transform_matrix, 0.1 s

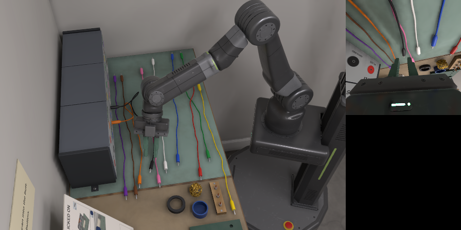R 508 370 55, -6 50 -87, -99 -11 0, 21. Base. Camera 263 1071 1130, 15 -63 -77, -97 -22 -1
matrix: 0.099 -0.993 -0.058 0.508 -0.860 -0.114 0.498 0.370 -0.501 0.000 -0.865 0.055; gripper: 0.021
base: 0.000 0.000 0.000

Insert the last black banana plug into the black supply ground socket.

matrix: 0.094 -0.994 -0.056 0.509 -0.861 -0.109 0.497 0.371 -0.500 0.001 -0.866 0.051
